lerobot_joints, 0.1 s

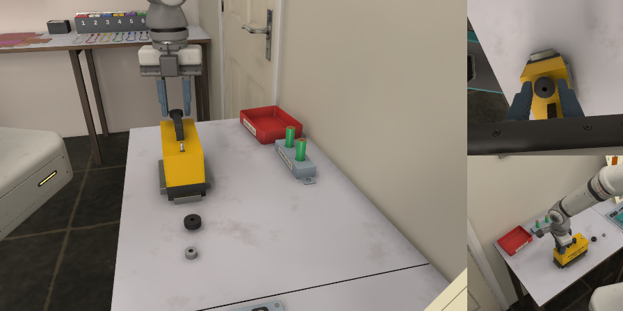R joints -43 18 125 0 38 -62, 361 282 940, 0 0 -100, 97 25 -1, 33. Torso joints 493. Base. Camera 605 -312 1182, -18 86 -49, 98 20 -1
{"j1.pos": -43.1, "j2.pos": 17.6, "j3.pos": 124.7, "j4.pos": 0.2, "j5.pos": 37.9, "j6.pos": -61.8, "grip.pos": 30, "t1.pos": 493.1, "forward.pos": 0.0, "left.pos": 0.0, "turn_left.pos": 0.0}

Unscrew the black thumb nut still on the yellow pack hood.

{"j1.pos": -43.0, "j2.pos": 17.9, "j3.pos": 124.4, "j4.pos": 0.2, "j5.pos": 38.3, "j6.pos": -32.3, "grip.pos": 30, "t1.pos": 493.1, "forward.pos": -0.1, "left.pos": 0.0, "turn_left.pos": 0.0}
